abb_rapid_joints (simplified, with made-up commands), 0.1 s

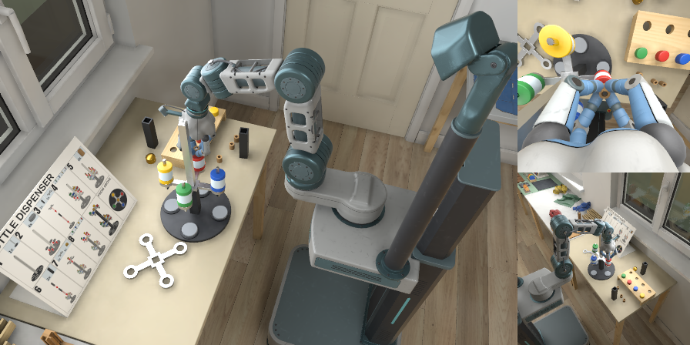R joints -2 8 3 118 -2 54 124, 563 -16 223, 10 1 -99, -61 -79 -7, 11, tips 0 -14 156, 16 0 156, 0 16 157, -15 0 156. Torso joints 584. Base. Camera 135 819 1281, 16 -60 -78, -96 -29 2
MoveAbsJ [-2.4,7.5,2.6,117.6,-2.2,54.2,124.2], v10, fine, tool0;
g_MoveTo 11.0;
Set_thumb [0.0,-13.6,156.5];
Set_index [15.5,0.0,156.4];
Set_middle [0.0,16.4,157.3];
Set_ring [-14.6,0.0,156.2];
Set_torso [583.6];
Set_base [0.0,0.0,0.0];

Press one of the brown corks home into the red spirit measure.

MoveAbsJ [-2.7,7.4,3.2,117.7,-2.2,54.1,124.4], v60, fine, tool0;
g_MoveTo 0.4;
Set_thumb [0.0,11.2,140.7];
Set_index [-19.6,0.0,130.4];
Set_middle [0.0,-20.8,129.3];
Set_ring [20.3,0.0,130.3];
Set_torso [582.7];
